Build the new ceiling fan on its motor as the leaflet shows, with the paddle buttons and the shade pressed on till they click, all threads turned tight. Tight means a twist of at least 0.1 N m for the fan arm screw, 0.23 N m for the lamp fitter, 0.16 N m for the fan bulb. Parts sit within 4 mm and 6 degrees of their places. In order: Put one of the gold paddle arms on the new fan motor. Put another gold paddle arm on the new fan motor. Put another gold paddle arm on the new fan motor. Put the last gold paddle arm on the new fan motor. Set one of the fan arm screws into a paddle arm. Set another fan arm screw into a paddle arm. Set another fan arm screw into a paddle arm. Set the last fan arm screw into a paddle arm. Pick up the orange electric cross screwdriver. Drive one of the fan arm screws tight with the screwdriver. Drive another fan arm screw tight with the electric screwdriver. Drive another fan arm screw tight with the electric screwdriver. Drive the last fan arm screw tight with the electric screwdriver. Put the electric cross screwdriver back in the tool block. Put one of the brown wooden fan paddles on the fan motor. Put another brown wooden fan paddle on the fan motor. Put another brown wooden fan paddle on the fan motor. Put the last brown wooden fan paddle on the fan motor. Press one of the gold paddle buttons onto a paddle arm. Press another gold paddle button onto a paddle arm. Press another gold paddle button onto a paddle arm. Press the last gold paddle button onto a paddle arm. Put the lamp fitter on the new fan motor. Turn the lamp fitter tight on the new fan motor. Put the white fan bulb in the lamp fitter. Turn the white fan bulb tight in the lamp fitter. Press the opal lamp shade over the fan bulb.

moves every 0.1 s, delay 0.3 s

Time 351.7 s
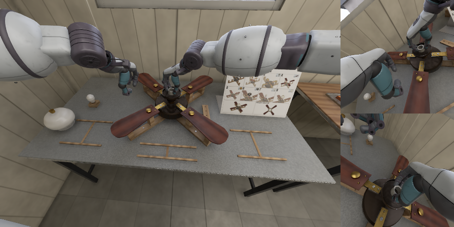C549 R502606389500600500438501578026t521535653i534581654m509583654e612524308 L456587364500600500482500402016t524468633i526417635m509446593e347518287

R497500500500545499500
R497500500500550499500e460501520
R497501500499553499500
R498501501499555499500e446504522
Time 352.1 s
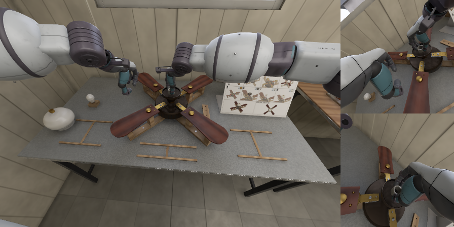C549 R502606389499600500490500599026t521536653i534581654m508583654e609532310 L456586363500600500482500402016t524468633i526417635m509446593e347518287

R498501501498556498500
R498501501498556498500e440502518
R498501500497555499500e441484514
R499501500497555499500e440469510
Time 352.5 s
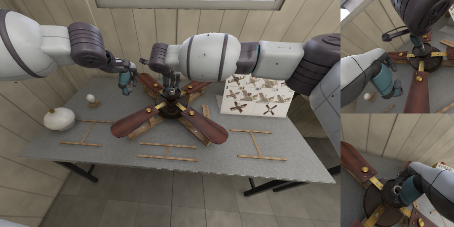C549 R501606390498600501563500578026t521535653i534581654m508583654e592534318 L456587364500600500482500402016t524468633i526417635m509446593e347518287

R499501501498555498500t503527491i498487496e441472506
R500500501498553499500e456504505
R501500501498548500500e469520504
R501500500498535500500e478511502
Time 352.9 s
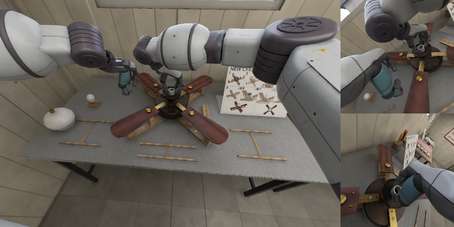C549 R502605390499600501600501507026t521535652i534581654m508583654e568529324 L456586364500600500482500402016t524468633i526417635m509446593e347518287

R499501499498520500500e484498500
R497502498498510500500e481477498
R498501499499507500500e475461496
R499500499499508501500t502524493i498489497m500488496e475463495
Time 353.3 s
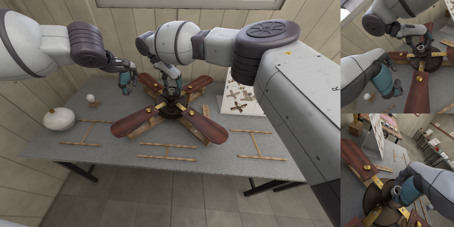C549 R502605391500600501586500448026t521535652i533581654m508583654e554531325 L456587363500600500482500402016t524468633i526417635m509446593e347518287

R499500500499507501500t502522493i498490497
Rt502518495i499492498m500491497e492494499
Rt502521494i498490497m500489496
Rt502524493i498488497m500487496
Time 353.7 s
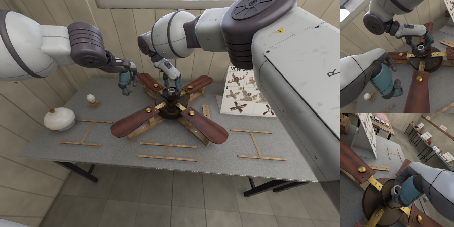C549 R503605391500600500578500438027t521535653i534581654m509583654e545519324 L456587364500600500482500402016t524468633i526417635m509446593e347518287

Rt503528491i498486496m500486495
Rt501514496i499493498m500493498
Rt500499500i500500499m499500500
Ri500501500
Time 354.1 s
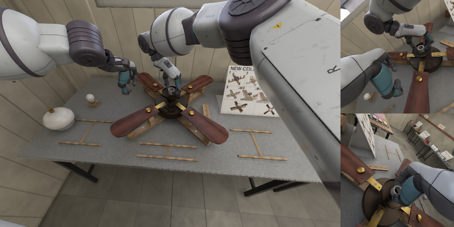C549 R502604391500600500578500437027t522535653i534582654m509584655e543516323 L456586363500600500482500402016t524468633i526417635m509446593e347518287

Rt500499500m500501500
Ri500501500
Rt500499500m500501500
Rt500495500i499504500m500505500
R500500500t500493500i499507500m500506499
Ri499507500m501504499
Ri500502500m500501500
hold
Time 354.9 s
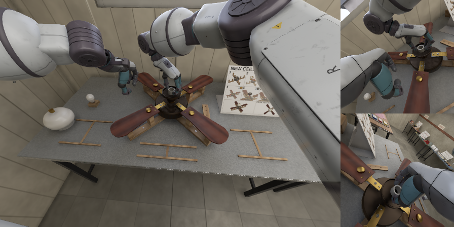C549 R502604391500600500578500437037t522530653i534586654m508588655e543516323 L456586363500600500482500402016t524468633i526417635m509446593e347518287

hold
Rm500499500
hold
R500499500
hold
R500500500501494500500e506501500 Le500500500
R500500500501485500500e514503501
R499500499500474500500e522506501
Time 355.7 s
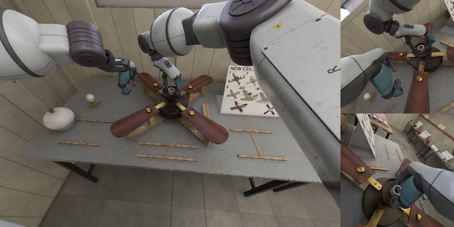C549 R502604391500600500578500437043t522526653i533590654m509590654e543516323 L456586363500600500482500402016t524468633i526417635m509446593e347518287

R499502498500465500500e531512502
R499500499501457500500e538509500 Le501499500
R499501499501450500500
R498498499502446501500
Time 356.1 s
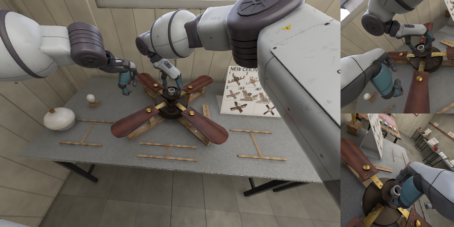C549 R502605391500600500589500455043t522526653i533590654m509590654e548519324 L456587364500600500482500402016t524468633i526417635m509446593e347519287

R498500496502445501500e543478491
R499500497501445501500e546479488
R500500497501444500500e550481485
R501500498501444501500
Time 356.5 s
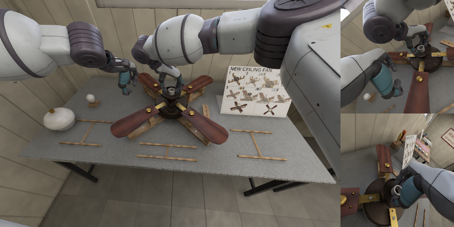C549 R501605390500600500597500524043t522526653i533590654m509590654e564517323 L456587364500600500482500402016t524468633i526417635m509446593e347518287

R501499498501445502500e556495481
R502501498501447501500e551499481
R502500499501450501500
R502499500500454502500e537504484
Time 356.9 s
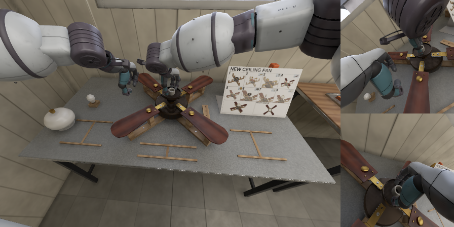C549 R501606390502600500548499588043t522526653i533590654m509590654e584510317 L456587364500600501482501402016t524468633i526417635m509446593e347518287

R503502499499462502500
R502500500500470502500e517503492
R502499501500473502500
R502500501500473501500
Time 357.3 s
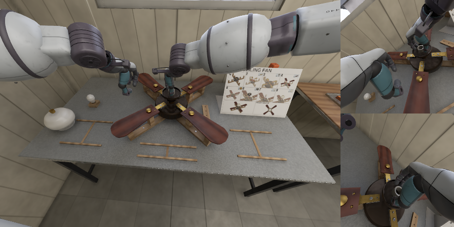C549 R501606389502600500476500597043t522526653i533590654m509590654e601510311 L456587364500600500482500402016t524468633i526417635m509446593e347518287

R502501501500474501500
R502500502500475501500e513531499
R502500502499475501500e515547499
R503501502499474501500e510557501
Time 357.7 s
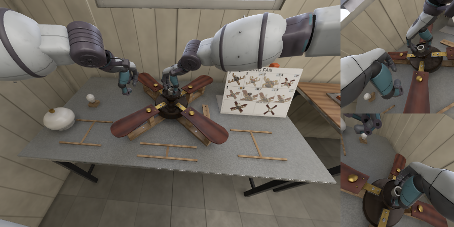C549 R502605389502600501437500578043t522526653i533590654m509590654e607512308 L456586363500600500482500402016t524468633i526417635m509446593e347518287

R503503501499471501500e502559503
R503501501499468500500
R502502501499466500500
R500500501499462500500
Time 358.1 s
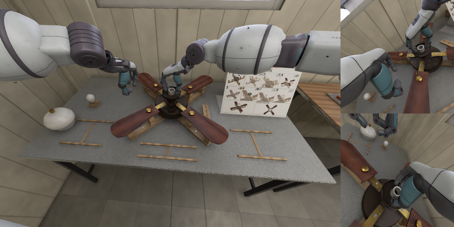C549 R502606389501600501413500549043t522526653i533590654m509590654e612529308 L456587363500600500482500402016t524468633i526417635m509446593e347518287

R500501501499457500500e460517519
R500501501499455499500
R499501501499455499500
R498501501499459499500e446498519
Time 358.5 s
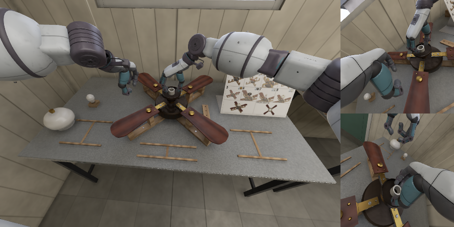C549 R503605389500600501400500499043t522526653i533590654m509590654e606545312 L456586364500600501482500402016t524468633i526417635m509446593e347518287

R498500501499468499500
R499499500499478498500
R500500499499489498500
hold
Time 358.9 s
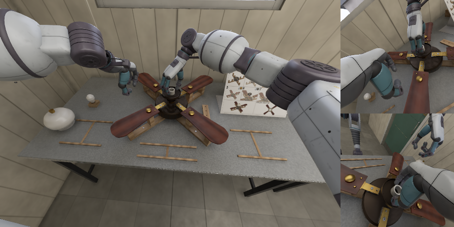C549 R503606390498600501421499439043t522526653i533590654m509590654e586548319 L456587363500600500482500402016t524468633i526417635m509446593e347518287

hold
hold
Rt500501500m500498500
Rt500505500i500496500m500494500
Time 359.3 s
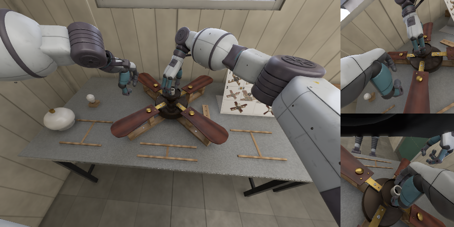C549 R503605390499600500434500424043t522526653i533590654m509590654e577547322 L456587364500600500482500402016t524468633i526417635m509446593e347518287

Rt500508500i500492500m500491500
Rt500510500i500490500m500495500
Rt500501500i500501500m500499499
Rt501509497i499499499m500494497
